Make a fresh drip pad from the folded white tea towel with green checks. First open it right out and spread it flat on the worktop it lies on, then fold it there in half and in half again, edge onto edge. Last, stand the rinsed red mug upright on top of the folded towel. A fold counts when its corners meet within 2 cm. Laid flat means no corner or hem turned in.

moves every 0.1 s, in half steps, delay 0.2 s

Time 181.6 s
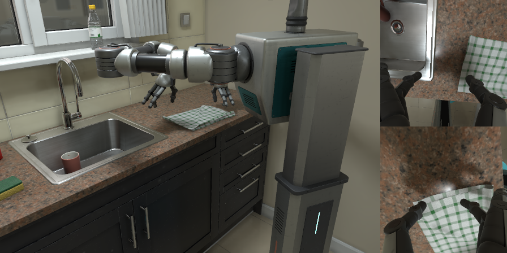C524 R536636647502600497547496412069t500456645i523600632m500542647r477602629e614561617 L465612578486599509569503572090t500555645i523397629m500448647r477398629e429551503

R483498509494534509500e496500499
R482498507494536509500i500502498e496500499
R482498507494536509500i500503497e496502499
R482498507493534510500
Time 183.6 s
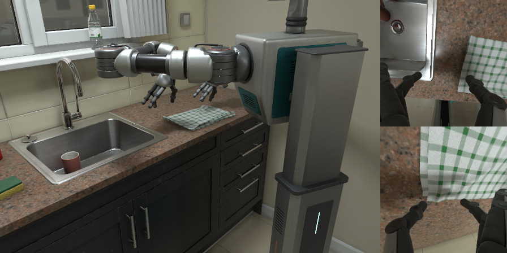C524 R519634654467594496444477421067t500457645i523600631m500542647r477602629e613566617 L465612578486599509569503572090t500555645i523397629m500448647r477398629e429551503

R499504499
R501520499
R501536499
R501536499
R500526500
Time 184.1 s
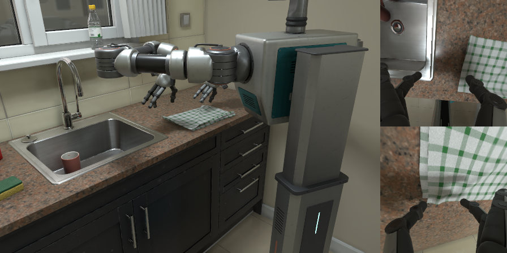C524 R519639654467594496444477421067t500457645i523600631m500542647r477602629e613568616 L465612578486599509569503572090t500555645i523397629m500448647r477398629e429551503

R500518500
R500512500
R500512500
L499502501
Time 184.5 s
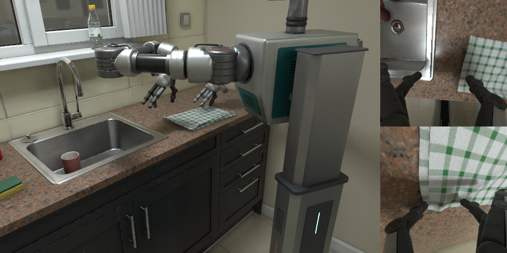C524 R519641654467594496444477421067t500457645i523600631m500542647r477602629e612570615 L465612578486599509569503572090t500555645i523397629m500448647r477398629e429551503

R494510503t500499500
R490510504
R486510506t500498500
R485510505
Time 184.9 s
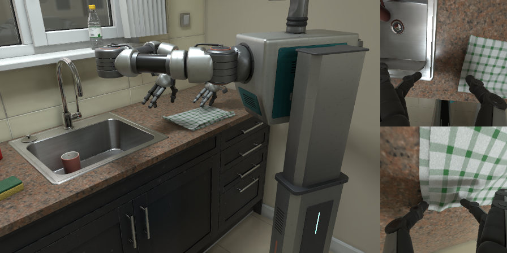C524 R518641655467594497443478421066t500458645i523600631m500542647r477602629e611570615 L465612578486599509569503572090t500555645i523397629m500448647r477398629e429551503

R486508506
R486508506t500498501
R485508507t500497501
R486508506
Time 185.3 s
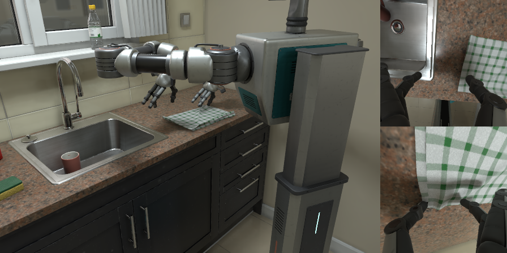C524 R515641656467595497443478421066t500458644i523600631m500542647r477602629e606570613 L465612578486599509569503572090t500555645i523397629m500448647r477398629e429551502

hold
R496508501
R497504503
R499498501
